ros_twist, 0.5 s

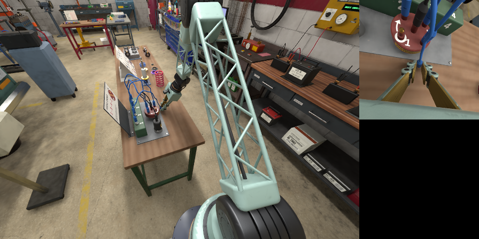R 916 5 839, 28 41 -87, 96 -4 29, 18. Camera 55 181 1585, 65 -25 -72, -36 -93 0

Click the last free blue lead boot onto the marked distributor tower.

twist: {linear: {x: -0.010, y: -0.008, z: 0.063}, angular: {x: 0.03, y: 0.02, z: 0.01}}
gripper: {position: 0.000}
